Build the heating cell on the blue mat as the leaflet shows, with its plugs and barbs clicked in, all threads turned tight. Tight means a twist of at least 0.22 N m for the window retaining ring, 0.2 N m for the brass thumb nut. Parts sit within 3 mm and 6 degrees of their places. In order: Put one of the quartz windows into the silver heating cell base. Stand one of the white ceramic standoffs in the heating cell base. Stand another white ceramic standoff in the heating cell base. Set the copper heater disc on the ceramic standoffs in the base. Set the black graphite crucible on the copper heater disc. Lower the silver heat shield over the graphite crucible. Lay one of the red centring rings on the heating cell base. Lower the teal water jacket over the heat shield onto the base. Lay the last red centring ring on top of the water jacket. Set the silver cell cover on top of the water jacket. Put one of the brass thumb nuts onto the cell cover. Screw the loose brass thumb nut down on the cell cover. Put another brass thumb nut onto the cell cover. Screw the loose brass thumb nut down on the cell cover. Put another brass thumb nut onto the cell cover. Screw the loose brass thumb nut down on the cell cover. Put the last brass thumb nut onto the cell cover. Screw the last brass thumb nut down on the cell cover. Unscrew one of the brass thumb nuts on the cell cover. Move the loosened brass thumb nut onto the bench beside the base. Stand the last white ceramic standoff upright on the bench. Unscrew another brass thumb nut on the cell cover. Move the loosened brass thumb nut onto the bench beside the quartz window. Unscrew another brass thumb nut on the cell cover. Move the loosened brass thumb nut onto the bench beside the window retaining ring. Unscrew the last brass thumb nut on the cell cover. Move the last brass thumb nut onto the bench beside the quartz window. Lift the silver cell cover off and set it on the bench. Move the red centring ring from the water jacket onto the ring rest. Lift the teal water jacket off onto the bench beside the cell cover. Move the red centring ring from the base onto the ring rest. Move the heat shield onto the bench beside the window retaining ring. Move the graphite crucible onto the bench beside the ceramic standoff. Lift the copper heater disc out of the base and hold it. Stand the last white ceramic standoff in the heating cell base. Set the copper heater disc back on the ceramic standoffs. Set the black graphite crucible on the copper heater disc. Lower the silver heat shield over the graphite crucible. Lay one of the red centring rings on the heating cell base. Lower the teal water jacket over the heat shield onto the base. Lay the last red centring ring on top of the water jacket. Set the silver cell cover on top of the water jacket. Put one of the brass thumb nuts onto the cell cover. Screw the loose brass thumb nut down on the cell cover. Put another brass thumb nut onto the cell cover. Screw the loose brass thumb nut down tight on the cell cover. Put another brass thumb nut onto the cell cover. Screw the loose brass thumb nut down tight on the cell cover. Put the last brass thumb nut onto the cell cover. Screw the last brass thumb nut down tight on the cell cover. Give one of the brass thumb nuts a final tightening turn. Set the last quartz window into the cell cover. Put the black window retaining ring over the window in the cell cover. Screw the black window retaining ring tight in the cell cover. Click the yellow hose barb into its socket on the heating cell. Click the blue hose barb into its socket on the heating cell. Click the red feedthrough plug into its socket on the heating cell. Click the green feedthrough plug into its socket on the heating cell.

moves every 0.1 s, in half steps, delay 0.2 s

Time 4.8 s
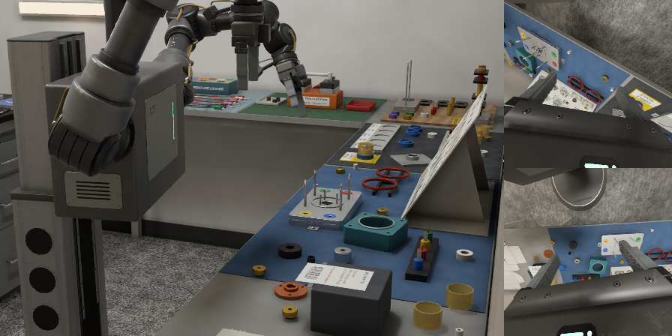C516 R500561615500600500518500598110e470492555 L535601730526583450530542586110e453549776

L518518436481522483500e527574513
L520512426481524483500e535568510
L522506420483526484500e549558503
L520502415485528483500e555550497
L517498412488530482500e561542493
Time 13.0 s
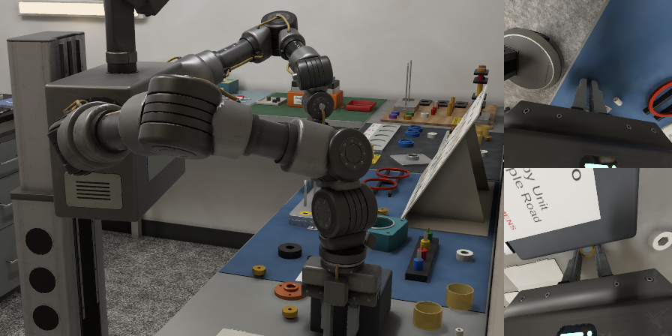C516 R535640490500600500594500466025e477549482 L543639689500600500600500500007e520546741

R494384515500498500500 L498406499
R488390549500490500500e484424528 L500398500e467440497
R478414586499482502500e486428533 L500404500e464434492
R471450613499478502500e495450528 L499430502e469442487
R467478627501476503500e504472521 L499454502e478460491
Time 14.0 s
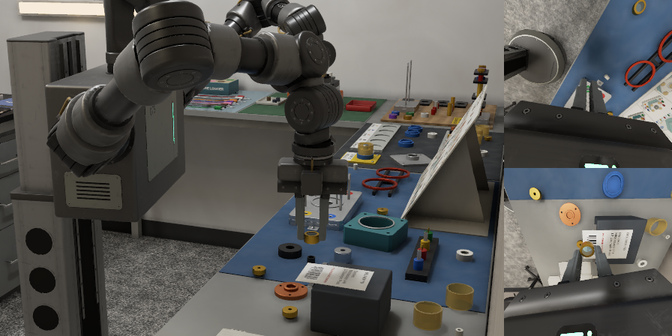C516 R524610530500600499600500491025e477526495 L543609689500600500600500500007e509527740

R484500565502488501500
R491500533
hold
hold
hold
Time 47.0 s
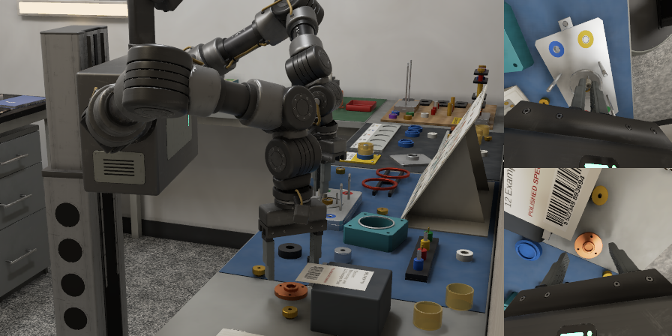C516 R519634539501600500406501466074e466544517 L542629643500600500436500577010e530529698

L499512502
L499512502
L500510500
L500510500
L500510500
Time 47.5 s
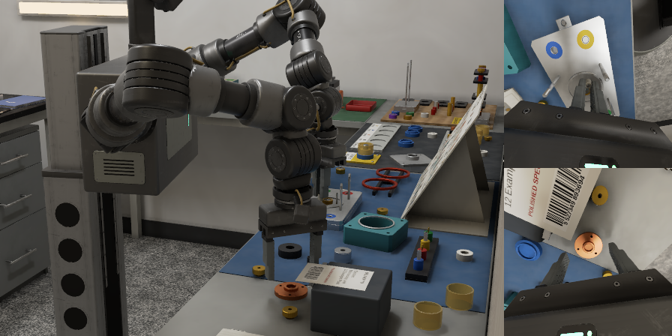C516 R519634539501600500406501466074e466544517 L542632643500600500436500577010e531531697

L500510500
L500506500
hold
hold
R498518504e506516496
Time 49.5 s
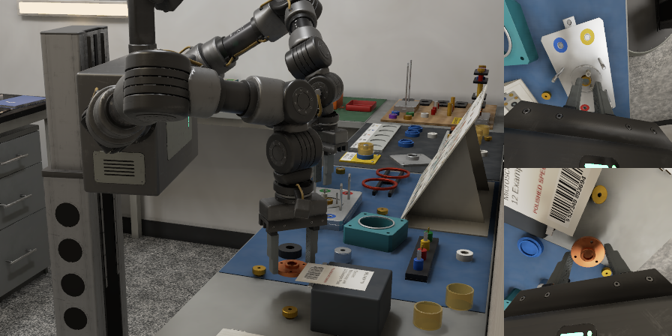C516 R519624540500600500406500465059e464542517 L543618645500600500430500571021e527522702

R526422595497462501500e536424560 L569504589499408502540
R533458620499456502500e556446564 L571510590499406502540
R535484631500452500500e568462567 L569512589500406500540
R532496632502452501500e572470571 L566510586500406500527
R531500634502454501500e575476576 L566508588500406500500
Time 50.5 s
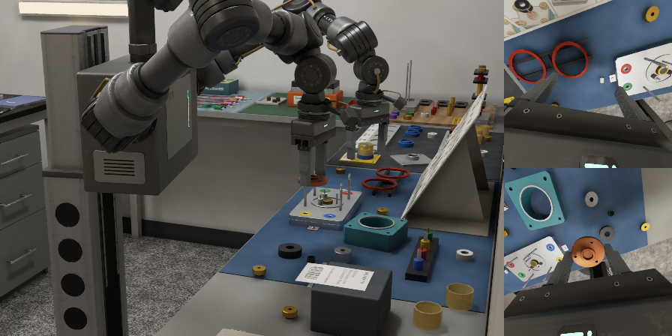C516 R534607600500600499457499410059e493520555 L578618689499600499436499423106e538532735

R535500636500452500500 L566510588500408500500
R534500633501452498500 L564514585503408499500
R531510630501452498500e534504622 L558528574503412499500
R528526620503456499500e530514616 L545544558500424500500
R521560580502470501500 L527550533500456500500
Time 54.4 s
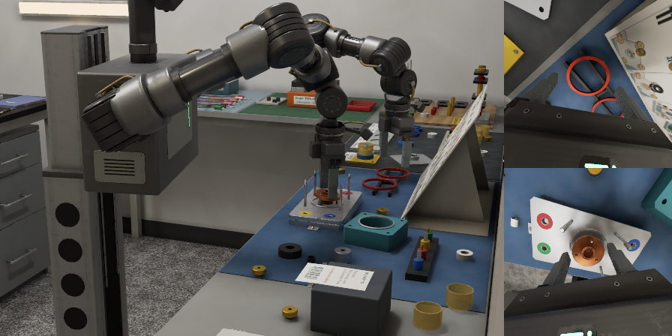C516 R546627646500600500515500401069e515532597 L598628716500600499534500406106e543547742

R486442429500522500500e467458434 L500470500
R480484397500532500500e473482402
R476508375501538503500e474498385
R475512373501540503500
R474512375500540500500
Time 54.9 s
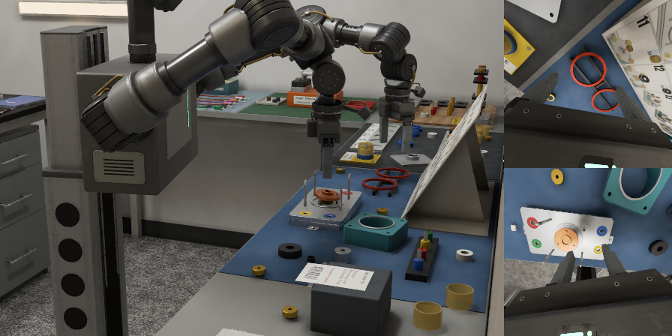C516 R542616626500600500492500400036e507524578 L598621716500600499534500406106e542543741

R473512376498540499500
R474512375497540501500
R474512375499538502500e446512406
R475514377500538500500e441514413
R475518382500538500500
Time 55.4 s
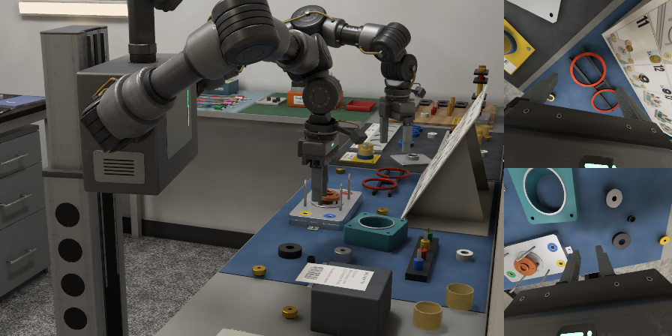C516 R535619593500600500457500410029e496528550 L598621716500600499534500406106e542543741

R479538405498532499500
R486558434498524499500
R494556467497514501500
R500542489
R500524500500500500500
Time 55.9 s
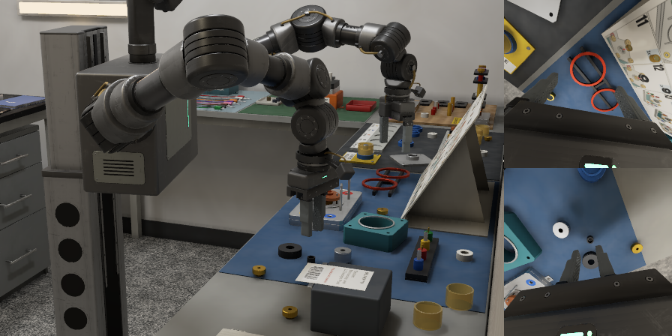C516 R531630571500600500436500423029e487537534 L598621716500600500534500406106e542543741

R499514502
hold
R500502500
hold
hold
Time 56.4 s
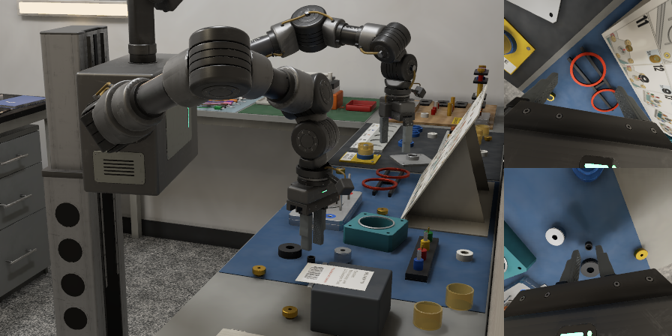C516 R531633571500600500436500424029e489539534 L598621716500600500534500406106e542543741

R498514499
R496530498e508530490
R497532497e510534491
R501524498e507522494
R502514501
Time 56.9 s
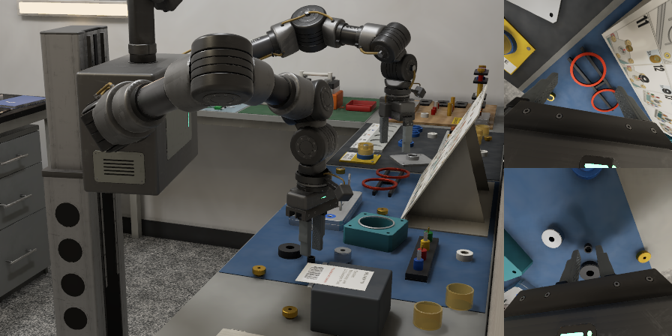C516 R530638571500600500436500424029e490544532 L598621716500600500534500406106e542543741

R499508502498500499483
hold
hold
R500500500
hold
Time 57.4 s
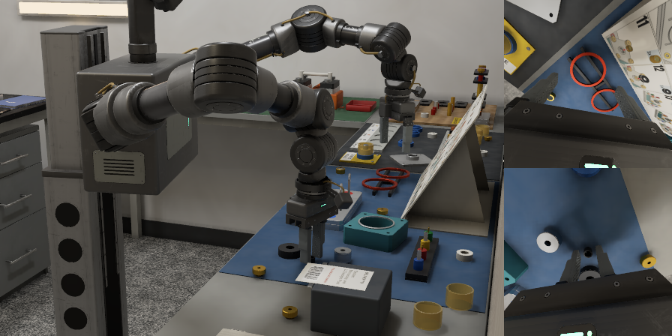C516 R531640571500600499436500424016e491545532 L598621716500600499534500406106e542543741

hold
R500496500500500500496 L500504500
R500474500 L500524500
R500446500 L498546499
R499410502 L497550501
R501386507 L499540502
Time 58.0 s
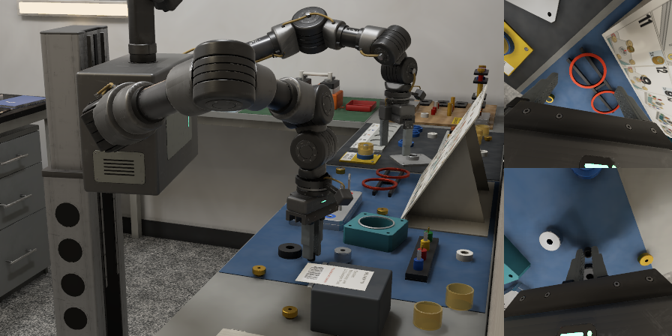C516 R531635571500600500436500424015e489542532 L598626716500600500534500406106e543546742

R506380528500496500500e481428531 L498526499
R509394556500490500500e494418556 L498516499
R518422587499486502500e517424579
R523456611499486502500e540450588
R527482624500484500500e554476589
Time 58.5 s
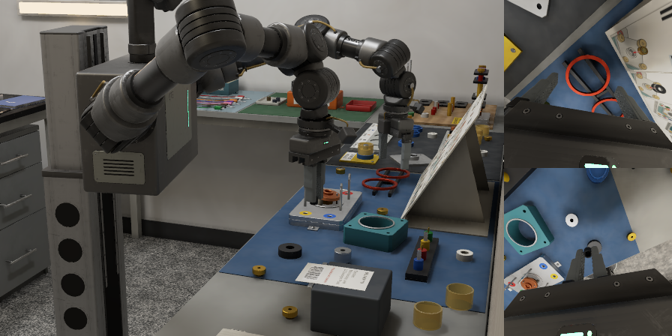C516 R533608582500600500440500420015e486523543 L598632716500600500534500406106e544550743

R525498627502484501500e556490590
R526502630502484501500e555494596
R526500630503484499500e551498601
R526500632501482498500e544500607
R525504629500484500500e539504611
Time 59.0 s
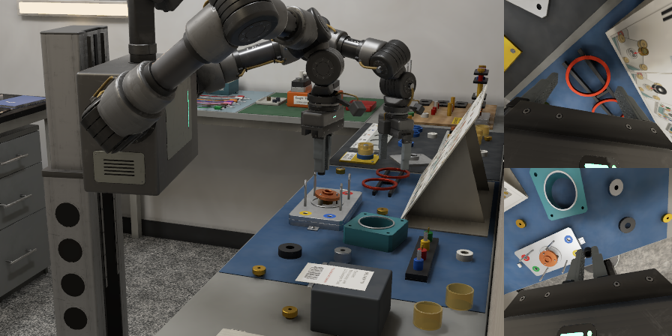C516 R540605615500600500453499412015e501519569 L598632716500600500534500406106e544550743

R526516625500484500500 L500500500
R524532614503484499500
R516560576503490499500
R507582535501496498500
R503578508501498498500
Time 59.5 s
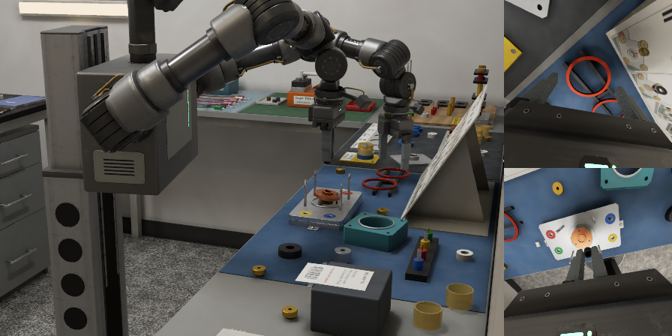C516 R546612645499600500465499406015e511525596 L598633716500600499534499406106e544550743

R500552500
R498530499
R498516499
hold
hold
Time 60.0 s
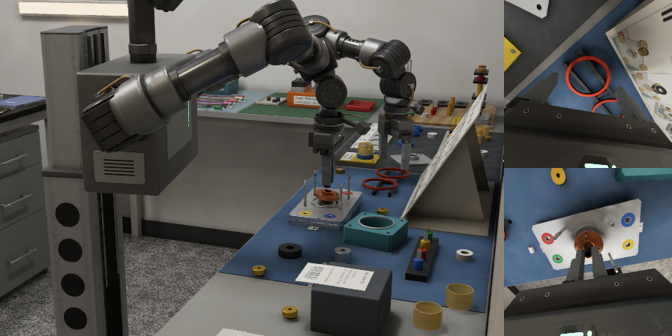C516 R546625647500600500466500406015e515533596 L598632716500600499534500406106e544550743

R501500498
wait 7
R501500498
R502502496
R502504496
R500508500
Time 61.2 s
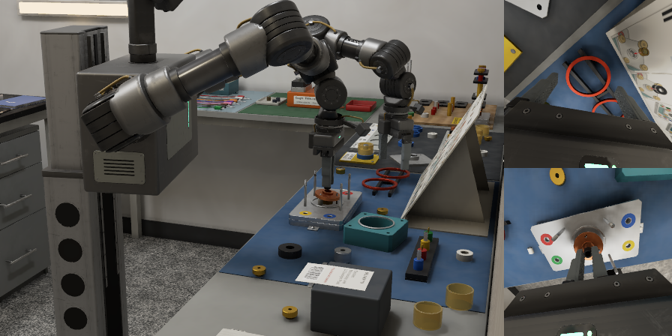C516 R546626646500600500466500406015e516533596 L598632716500600499534500406106e544550743

R500510500
R498510499
R498510499
hold
R497504501
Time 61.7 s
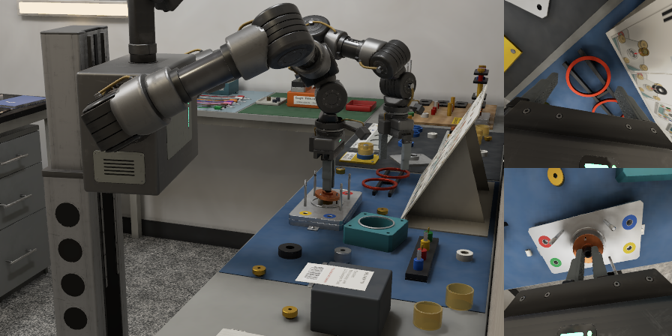C516 R546628646500600500466500406015e516535596 L598632716500600499534500406106e544550743

hold
hold
R500502500
hold
L500508500
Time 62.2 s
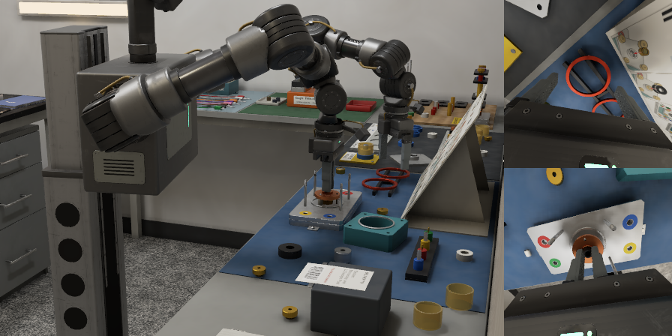C516 R546628646500600500466500406015e516535596 L598632716500600499534500406106e544550743

L500522500
L500528500
L501524498501498498500
L501516498
R500502500500500500511 L500512500500500500482
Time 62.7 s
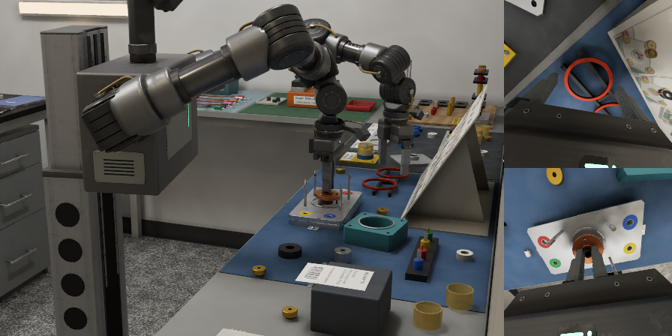C516 R546628646500600500466500406015e516535596 L598637716500600500534500406106e545553744

L500506500
hold
hold
hold
R500482500 L500486500e497484497
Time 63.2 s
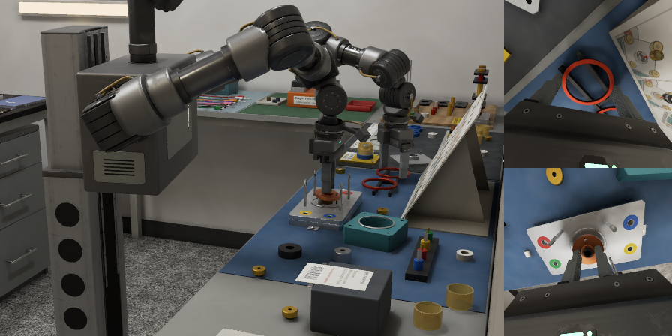C516 R546629646500600500466500406026e517535596 L598639716500600500534500406091e545554744

R500456500 L500466500500500500495
R499434480500504500500 L498442499
R497426449500512500522 L498424499
R499444413500520500500 L498426499
R501474382500524500500 L499444497
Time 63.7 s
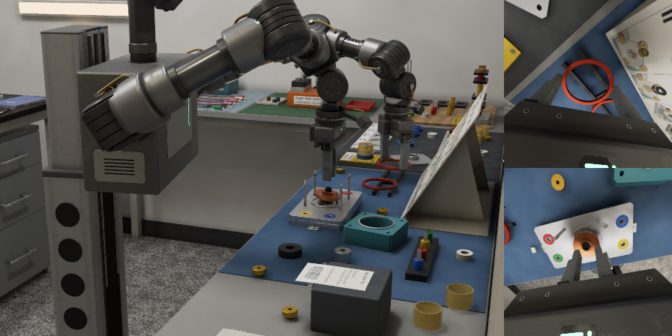C516 R546617642500600500462500407026e512528592 L598628716500600499534499406090e543547743

R502496364499526502500 L501468498e491476490
R502500364499528502500
R499500366500528500500
R499500366500528500500e458504407
R499506366500528500500
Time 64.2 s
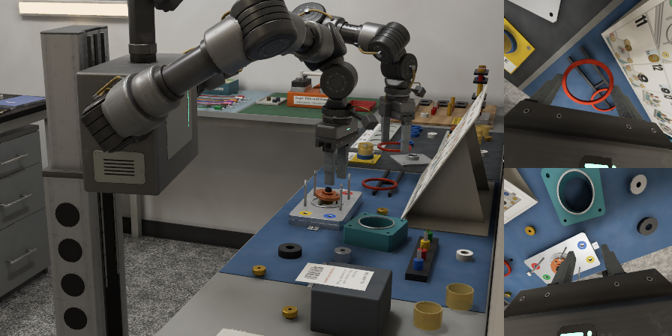C516 R547613608500600500441500419048e505527565 L598620716500600500534500406090e541542741

R500514368498528499500
R500540390497524501500
R500570422499518502500
R502574460500512500500
R502558486
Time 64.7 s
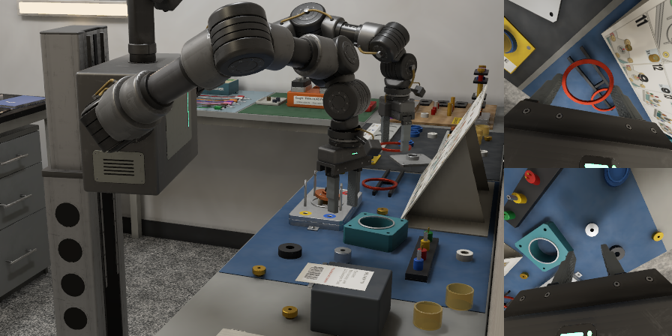C516 R546622578499600500425500434048e497534546 L598620716500600500534500406090e541542741

R501536498
R499522502 L497498501
R500510500e501500503
R498504499
hold
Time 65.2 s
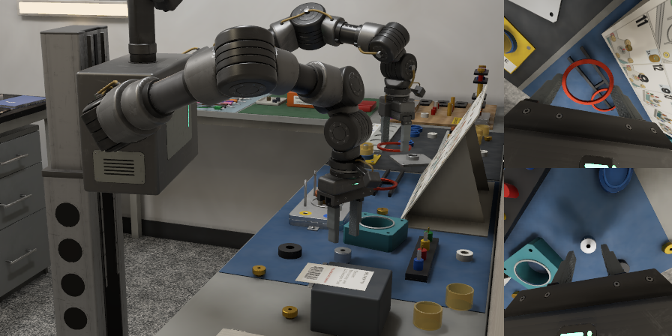C516 R547632576500600500423500436048e499540544 L598620716500600500534500406090e541542741

hold
hold
hold
R499520502
R499538502
R500542500
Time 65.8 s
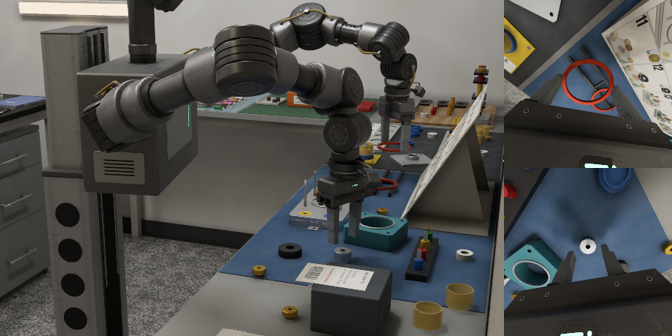C516 R547633576500600500423500436048e499540544 L598620716500600500534500406090e541542741

R500532500
R499522502
R499512502500500500482
hold
R500502500
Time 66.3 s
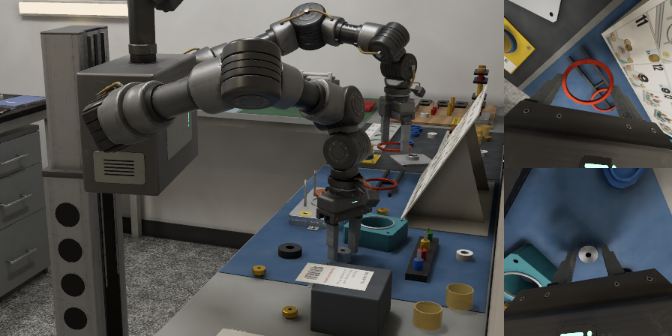C516 R547641576500600500423500436048e501545543 L598620716500600500534500406090e541542741

hold
R500496500
R500472500500500500495
R500440500
R499404502e476440510
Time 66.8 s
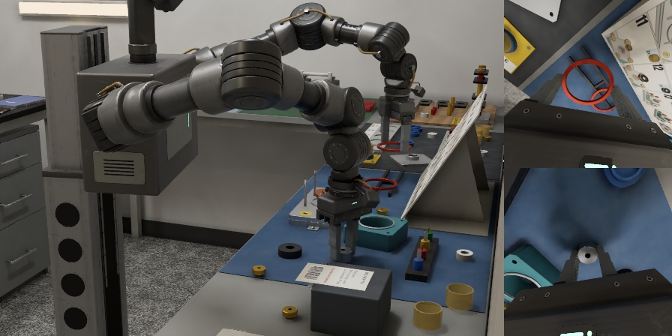C516 R547639576499600500423500436033e501544543 L598620716500600500534500406090e541542741

R498380510498498499500e471426518
R499378534498490499500e479424535
R499392565500482500500e492432551
R500426600500478500500e511450567
R500462621499474502500e527470576
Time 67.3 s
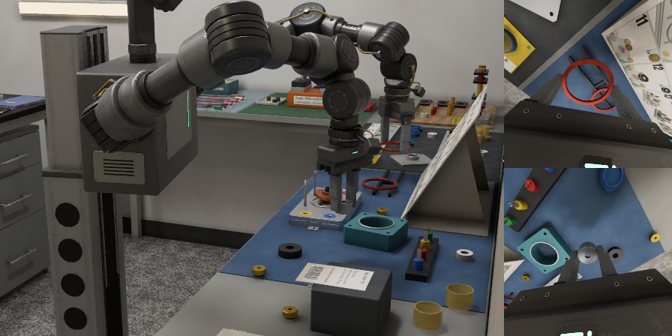C516 R546611583500600500428500431033e495527550 L598620716500600500534500406090e541542741

R499486634499472502500e538484585
R500496636502472501500e537490589
R499502638502472501500e535494594
R497502637502472501500
R498504636501474498500
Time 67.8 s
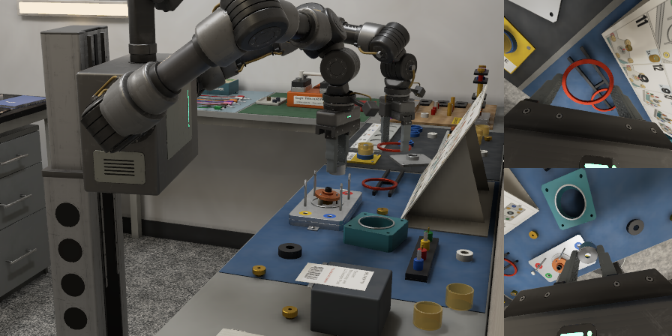C516 R546606617500600499447499415033e504522573 L598620716500600500534500406090e541542741

R499516629501474498500
R499548597500480500500
R500576558502486501500
R501576524
R500554504
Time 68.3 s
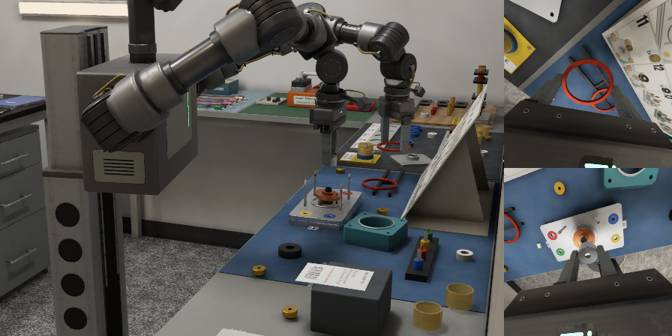C516 R546615646500600499465499406033e513528596 L598620716500600500534500406090e541542741

R499532497e509514499
R498516499
R500506500
hold
hold
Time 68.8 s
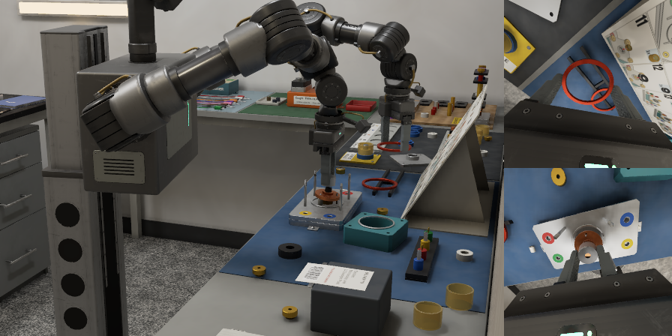C516 R546624647500600500465500406033e515533596 L598620716500600500534500406090e541542741

hold
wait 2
R498500499
R496500498
R496500498
R498504499
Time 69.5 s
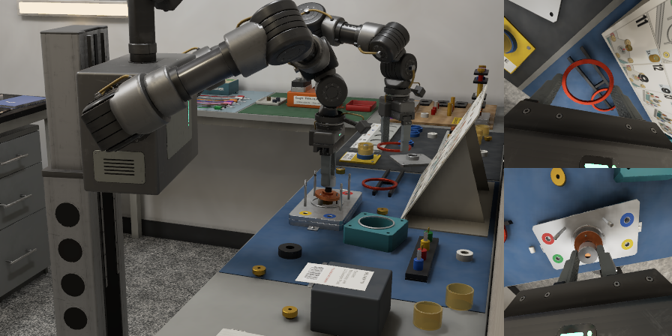C516 R546624646500600500465500406033e515533596 L598620716500600500534500406090e541542741

R500508500
R500510500
R500510500
R498510499
R498508499
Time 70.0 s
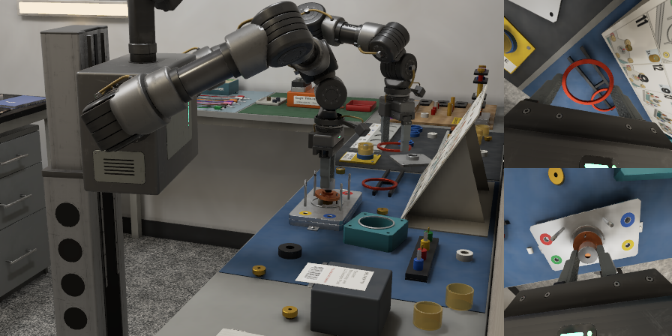C516 R546626646500600500465500406033e516534596 L598620716500600500534500406090e541542741

R500508500
R500508500
R500510500
hold
hold
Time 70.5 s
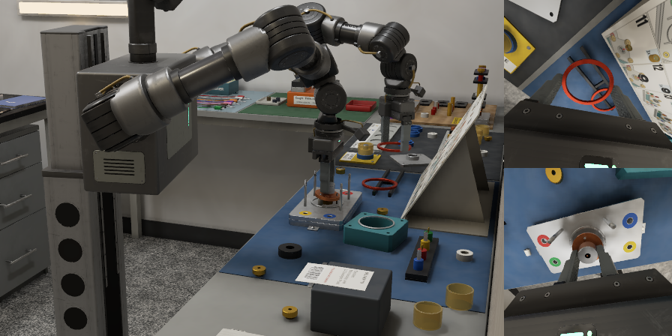C516 R546628646500600500465500406033e517536596 L598620716500600500534500406090e541542741

R501502498
hold
hold
R500502500500500500511
hold
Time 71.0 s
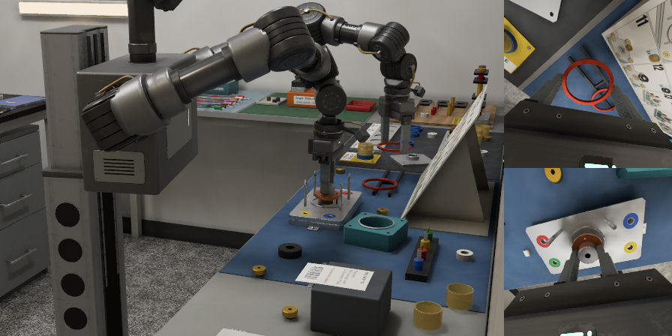C516 R546629646500600500465500406033e517536596 L598620716500600500534500406090e541542741

hold
hold
R500486500 L500486500
R498462499 L498462499
R500432496 L491432490501510498500e481448477
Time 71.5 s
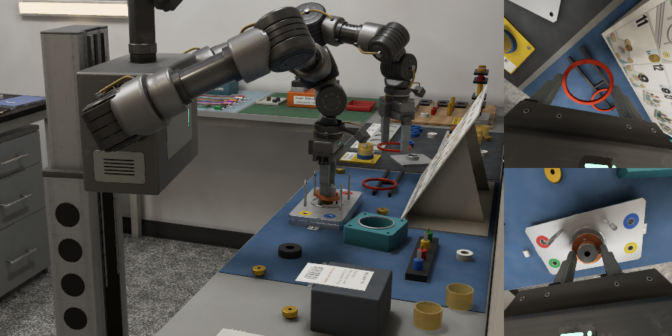C516 R546628646499600500465500406044e517536596 L598620716500600500534500406090e541541741

R501406487 L478406474503526499500e468428467
R509408463498504499490 L459408448502546501500e464430468
R522434425500508500500 L441432422500564500500e465438475
R533468395500510500500 L430464406499572502500e471452481
R538488382500510500500 L427486399501576503500
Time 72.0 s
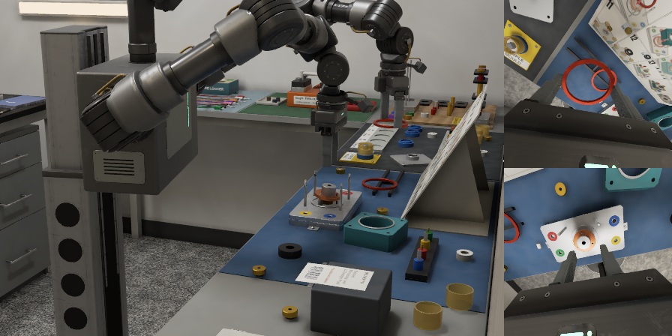C516 R548609638500600500463500407039e510524590 L590600706501600500504500400090e534526734

R536498381500512500500 L426498396501576503500
R535502378500512500500 L422502396499578502500
R534512382500512500500 L420500395497578501500
R532532390498510499500e496520451 L422500396498578499500
R528554412498510499500e503530460 L424502395500578500500
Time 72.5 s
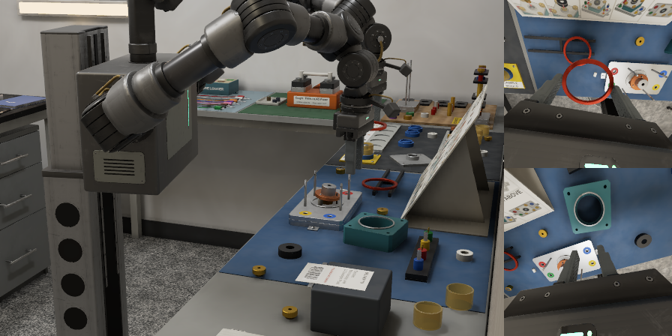C516 R557608607500600501453500412034e506525572 L570598679500600501438501421090e529518726

R519572443 L424502395499578502500
R510570472 L426514400499576502500
R503552488 L430536408499576502500
R501532498 L445568430499562502500
R501518503 L466600456500540500500e524544458
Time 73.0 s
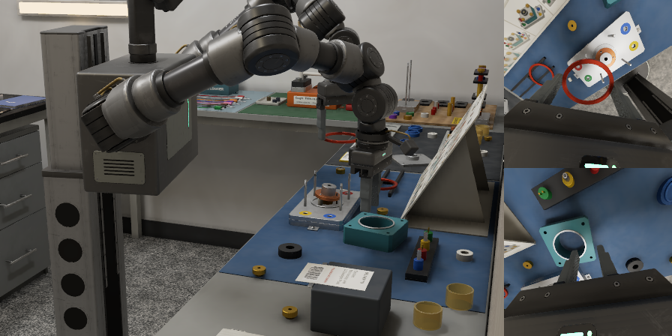C516 R562624593500600500450500414034e509534565 L551602652500600501402500481090e524516709

R501510503500502500500 L487614479498518499500e535556473
L496610494e537560483
L499588502
L499560502500500500500
L500534500
